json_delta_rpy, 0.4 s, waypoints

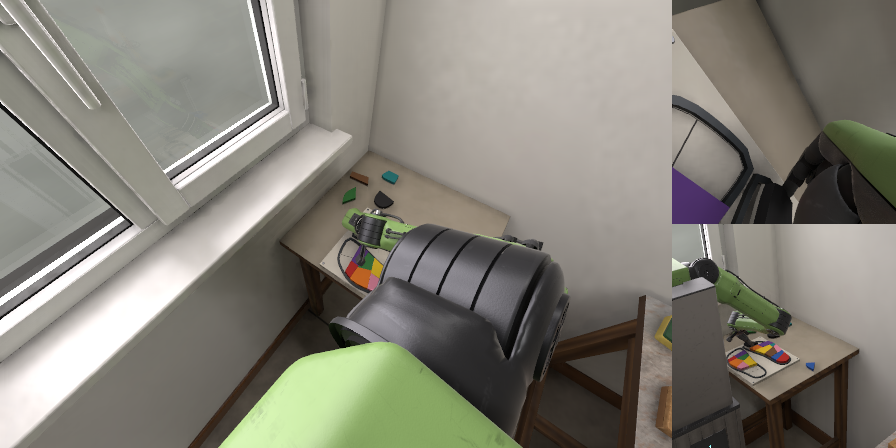R 340 -458 40, -10 -52 -85, 99 0 -11, 26, tips 15 18 124, 15 75 125, 6 43 69, -10 41 60. Base. Head -49 56. Camera 97 -54 748, 37 -43 -82, -75 -66 0

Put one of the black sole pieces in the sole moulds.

{"arm": {"position": {"x": -0.2, "y": -0.4, "z": -4.7}, "rotation": {"roll": 0.1, "pitch": 0.1, "yaw": 0.0}, "grip": 0.12, "thumb": {"thumb_x": 0.4, "thumb_y": 3.9, "thumb_z": -0.5}, "index": {"index_x": 0.4, "index_y": -4.2, "index_z": -0.5}, "middle": {"middle_x": 0.0, "middle_y": 0.0, "middle_z": 0.4}, "ring": {"ring_x": 0.0, "ring_y": 0.0, "ring_z": -0.1}}}
